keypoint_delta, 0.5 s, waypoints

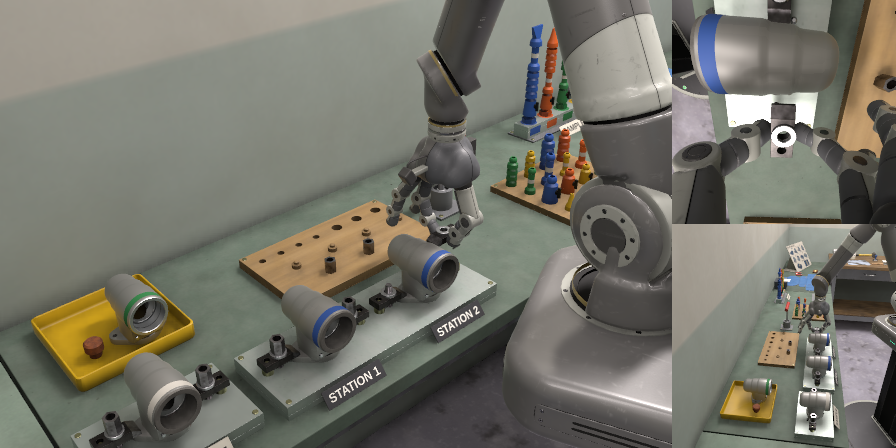R 153 638 1057, 0 100 1, -63 0 78, 19, tips 0 -24 175, 30 95 176, 0 18 177, -30 98 175. Camera 1567, -2 50 86, 100 5 0

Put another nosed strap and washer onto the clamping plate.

R505518492492500510511500486t500513496m500480492r500500500
